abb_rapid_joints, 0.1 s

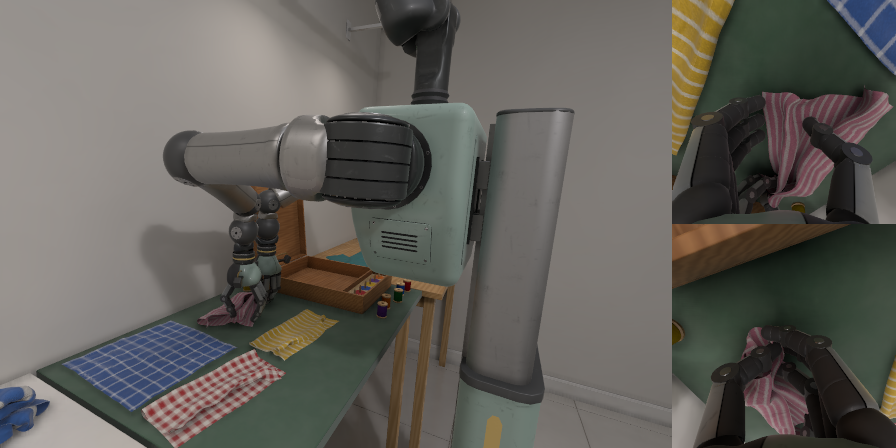R joints 96 25 -123 88 -60 6 -17, 558 -168 18, 0 0 -100, -98 18 0, 0, tips 0 -12 142, 23 -14 139, 0 4 146, -23 -15 138. L joints 91 0 -113 77 -68 8 16, 524 -35 28, -2 0 -100, 88 48 -2, 44, tips 0 31 145, 23 -30 147, 0 -30 146, -23 -30 147. Torso joints 733. Base. Camera -90 622 437, 45 -88 -16, -88 -47 5
T_ROB_R: MoveAbsJ [96.0,25.2,-122.5,88.3,-60.3,6.2,-16.6], vmax, fine, tool0;
T_ROB_R: g_MoveTo 0.0;
T_ROB_R: Set_thumb [0.0,-11.5,142.1];
T_ROB_R: Set_index [23.0,-14.1,138.6];
T_ROB_R: Set_middle [0.0,3.9,146.0];
T_ROB_R: Set_ring [-23.0,-15.1,138.3];
T_ROB_L: MoveAbsJ [91.3,0.2,-113.3,76.7,-67.6,7.6,16.1], vmax, fine, tool0;
T_ROB_L: g_MoveTo 43.6;
T_ROB_L: Set_thumb [0.0,31.3,144.9];
T_ROB_L: Set_index [23.0,-29.6,146.8];
T_ROB_L: Set_middle [0.0,-30.1,146.4];
T_ROB_L: Set_ring [-23.0,-29.6,146.6];
Set_torso [733.2];
Set_base [0.0,0.0,0.0];

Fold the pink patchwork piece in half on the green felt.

T_ROB_R: MoveAbsJ [95.9,25.2,-122.6,88.3,-60.2,6.2,-16.6], vmax, fine, tool0;
T_ROB_R: Set_thumb [0.0,11.9,127.3];
T_ROB_R: Set_index [23.0,-14.1,138.0];
T_ROB_R: Set_middle [0.0,-16.5,136.7];
T_ROB_R: Set_ring [-23.0,-16.1,137.6];
T_ROB_L: MoveAbsJ [90.3,-0.1,-113.8,75.8,-67.0,7.1,16.3], vmax, fine, tool0;
T_ROB_L: g_MoveTo 43.8;
T_ROB_L: Set_thumb [0.0,31.9,144.8];
T_ROB_L: Set_index [23.0,-30.0,146.8];
T_ROB_L: Set_middle [0.0,-29.6,146.4];
T_ROB_L: Set_ring [-23.0,-30.0,146.6];
